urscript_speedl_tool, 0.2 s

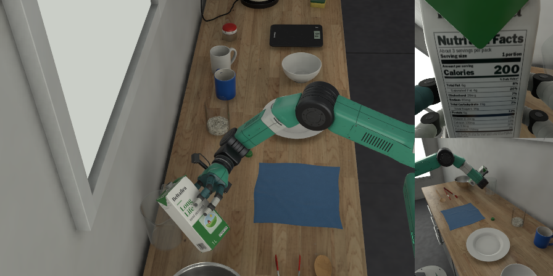R -112 1221 1080, -47 12 -87, -57 71 41, 52, tips 18 -34 146, 18 34 146, -18 34 146, -18 -34 146. Camera 1404, -4 67 74, 100 6 0

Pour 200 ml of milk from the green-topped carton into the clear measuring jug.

speedl(in_tool([0.014, -0.013, -0.002, 0.13, 0.01, 0.67]), a=5)
rq_move(179)
set_thumb([0.000, 0.000, 0.000])
set_index([0.000, 0.000, 0.000])
set_middle([0.000, 0.000, 0.000])
set_ring([0.000, 0.000, 0.000])
